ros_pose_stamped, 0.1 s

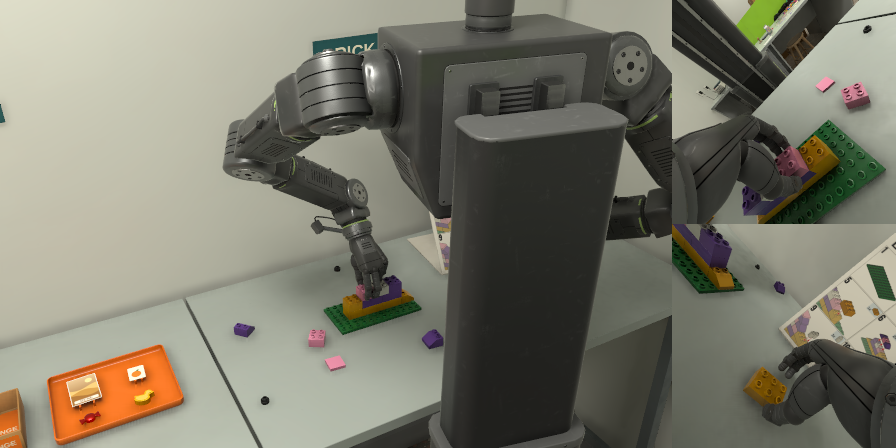R 334 -211 30, 0 1 -100, 93 37 0, 45, tips 13 11 105, 20 69 106, 5 67 105, -8 34 56, -18 33 50. L 341 93 60, 1 -3 -100, 98 19 1, 30, tips 12 -16 104, 19 -59 105, 5 -59 105, -9 -35 47, -18 -35 42. Base. Camera -761 405 817, 86 -20 -46, -24 -97 -3
right_pose: {position: {x: 0.3338, y: -0.2107, z: 0.0299}, orientation: {x: -0.562, y: -0.827, z: -0.003, w: 0.001}}
right_gripper: {position: 0.0446}
right_thumb: {thumb_x: 0.0130, thumb_y: 0.0108, thumb_z: 0.1045}
right_index: {index_x: 0.0195, index_y: 0.0695, index_z: 0.1057}
right_middle: {middle_x: 0.0048, middle_y: 0.0667, middle_z: 0.1053}
right_ring: {ring_x: -0.0084, ring_y: 0.0335, ring_z: 0.0557}
right_little: {little_x: -0.0177, little_y: 0.0331, little_z: 0.0497}
left_pose: {position: {x: 0.3407, y: 0.0930, z: 0.0601}, orientation: {x: 0.636, y: 0.772, z: -0.008, w: 0.015}}
left_gripper: {position: 0.0299}
left_thumb: {thumb_x: 0.0115, thumb_y: -0.0160, thumb_z: 0.1043}
left_index: {index_x: 0.0194, index_y: -0.0586, index_z: 0.1050}
left_middle: {middle_x: 0.0047, middle_y: -0.0585, middle_z: 0.1050}
left_ring: {ring_x: -0.0085, ring_y: -0.0353, ring_z: 0.0469}
left_little: {little_x: -0.0184, little_y: -0.0354, little_z: 0.0424}
base: {forward: 0.0000, left: 0.0000, turn_left: 0.000}

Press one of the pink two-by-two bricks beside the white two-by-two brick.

right_pose: {position: {x: 0.3340, y: -0.2112, z: 0.0182}, orientation: {x: -0.566, y: -0.824, z: -0.002, w: 0.002}}
right_gripper: {position: 0.0371}
right_thumb: {thumb_x: 0.0130, thumb_y: 0.0148, thumb_z: 0.1045}
right_index: {index_x: 0.0195, index_y: 0.0655, index_z: 0.1057}
right_middle: {middle_x: 0.0048, middle_y: 0.0617, middle_z: 0.1053}
right_ring: {ring_x: -0.0085, ring_y: 0.0335, ring_z: 0.0557}
right_little: {little_x: -0.0179, little_y: 0.0328, little_z: 0.0495}
left_pose: {position: {x: 0.3408, y: 0.0935, z: 0.0855}, orientation: {x: 0.626, y: 0.780, z: -0.008, w: 0.014}}
left_gripper: {position: 0.0334}
left_thumb: {thumb_x: 0.0115, thumb_y: -0.0140, thumb_z: 0.1043}
left_index: {index_x: 0.0194, index_y: -0.0616, index_z: 0.1050}
left_middle: {middle_x: 0.0047, middle_y: -0.0605, middle_z: 0.1050}
left_ring: {ring_x: -0.0088, ring_y: -0.0346, ring_z: 0.0477}
left_little: {little_x: -0.0181, little_y: -0.0354, little_z: 0.0423}
base: {forward: 0.0001, left: 0.0001, turn_left: 0.000}
